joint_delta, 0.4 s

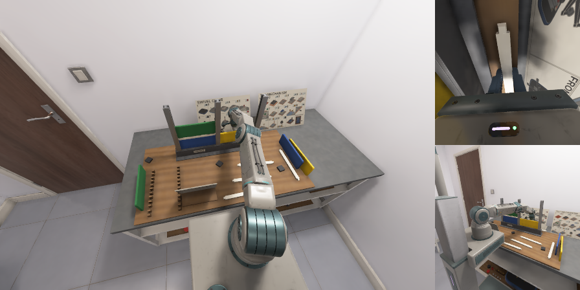R joints 17 88 23 30 -37 64 -91, 759 -171 37, 0 -17 -98, 100 3 -1, 19. Torso joints 606. Base. Head -11 49. Camera 0 135 855, 64 -13 -76, -20 -98 0

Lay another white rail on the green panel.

R516400501588511520511481 B500500500 E501500
